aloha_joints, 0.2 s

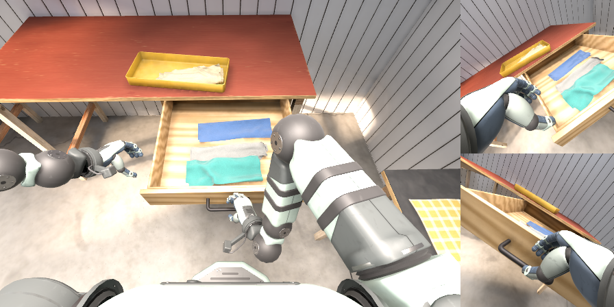R joints 89 -18 10 119 -18 88 -3, 349 0 810, 25 41 -88, 96 4 29, 32, tips 13 17 104, 18 61 105, 3 62 106, -11 62 102. L joints 139 86 32 133 40 16 -45, 417 258 985, 1 -37 -93, -100 0 -1, 50, tips 13 -8 105, 18 -70 105, 3 -71 105, -11 -71 102. Torso joints 791. Base. Head 0 58. Camera 123 3 1509, 53 0 -85, 0 -100 0
[2.418, 1.509, 0.566, 2.327, 0.693, 0.285, -0.791, 0.62, 0.013, -0.008, 0.105, 0.018, -0.070, 0.105, 0.003, -0.071, 0.105, -0.011, -0.071, 0.102, 1.552, -0.307, 0.175, 2.081, -0.307, 1.533, -0.059, 0.40, 0.013, 0.017, 0.104, 0.018, 0.061, 0.105, 0.003, 0.062, 0.106, -0.011, 0.062, 0.102, 0.791, 0.000, 0.000, 0.000, -0.001, 1.011]

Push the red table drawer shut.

[2.418, 1.509, 0.566, 2.327, 0.693, 0.285, -0.791, 0.62, 0.013, -0.008, 0.105, 0.018, -0.071, 0.105, 0.003, -0.071, 0.105, -0.011, -0.071, 0.102, 1.536, -0.305, 0.172, 2.057, -0.305, 1.523, -0.060, 0.40, 0.013, 0.017, 0.104, 0.018, 0.061, 0.105, 0.003, 0.061, 0.105, -0.010, 0.062, 0.102, 0.791, 0.000, 0.000, 0.000, -0.001, 1.011]
